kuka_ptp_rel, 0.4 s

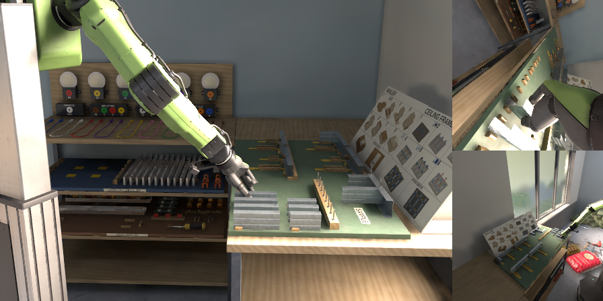R joints -38 54 97 -27 10, 301 -514 48, 8 -61 -79, 92 35 -18, 0, tips 15 38 124, 23 50 126, 6 51 124, -10 40 64. Torso joints 886. Base. Camera -880 -1143 579, 82 50 -28, 52 -86 0

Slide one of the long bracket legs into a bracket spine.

SET_thumb({thumb_x 0.4, thumb_y 4.4, thumb_z -1.7})
SET_index({index_x -0.9, index_y -3.1, index_z -1.5})
SET_middle({middle_x -0.6, middle_y -3.3, middle_z -1.4})
SET_ring({ring_x 0.0, ring_y 0.1, ring_z -3.1})
